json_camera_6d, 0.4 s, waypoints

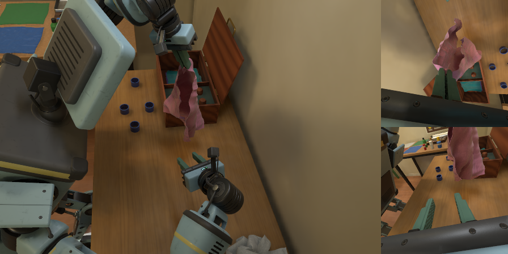R -8 97 903, -45 -35 82, 89 -30 36, 40. L -14 -179 846, 32 55 77, -87 -15 47, 2. Base. Camera 959, 7 -66 -74
{"right": {"position": [-0.008, 0.097, 0.903], "rotation": [-0.120, -0.890, -0.440, 0.885, -0.296, 0.359], "gripper": 0.040}, "left": {"position": [-0.014, -0.179, 0.846], "rotation": [-0.375, 0.821, -0.430, -0.870, -0.153, 0.468], "gripper": 0.002}, "base": [0.000, 0.000, 0.000]}

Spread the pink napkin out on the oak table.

{"right": {"position": [-0.011, 0.074, 0.928], "rotation": [-0.071, -0.886, -0.458, 0.922, -0.233, 0.309], "gripper": 0.045}, "left": {"position": [-0.014, -0.179, 0.847], "rotation": [-0.375, 0.821, -0.430, -0.870, -0.153, 0.468], "gripper": 0.003}, "base": [0.000, 0.000, 0.000]}
